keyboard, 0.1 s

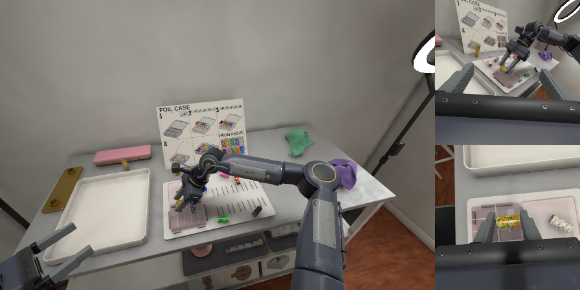R -143 582 411, -57 81 -13, -23 0 97, 40. L -331 447 214, 61 7 79, 78 -25 -58, 110. Base. Camera 1414, 0 61 79, 100 0 0

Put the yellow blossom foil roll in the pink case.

R> f3 x4
